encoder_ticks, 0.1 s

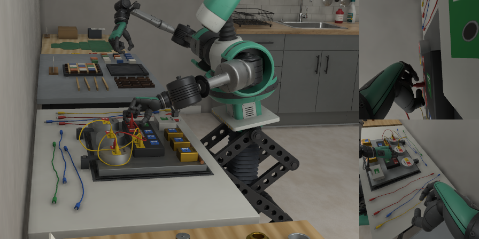R joints 100 87 -64 99 121 -99 -9, 396 -371 265, -40 15 -90, 76 61 -24, 11, tips 17 28 107, 17 66 108, 6 43 74, -10 40 66, -21 39 60. L joints 94 30 -111 134 2 -104 51, 451 64 75, 62 54 -57, -74 65 -19, 11, tips 14 -29 106, 17 -66 108, 6 -44 66, -10 -41 58, -22 -41 52. Torso joints 194. Base. Camera 766 1971 680, -24 -93 -29, -97 24 4
3187,3035,1320,3169,3420,926,1950,11,17,28,107,17,66,108,6,43,74,-10,40,66,-21,39,60,3113,2394,781,3574,2072,869,2632,11,14,-29,106,17,-66,108,6,-44,66,-10,-41,58,-22,-41,52,194,0,0,2048

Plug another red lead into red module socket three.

3186,3035,1320,3169,3420,926,1949,11,17,28,107,17,66,108,6,44,74,-10,40,66,-21,39,59,3113,2394,782,3575,2073,868,2632,12,17,-28,106,17,-67,108,6,-44,72,-10,-41,64,-21,-40,56,194,0,0,2048
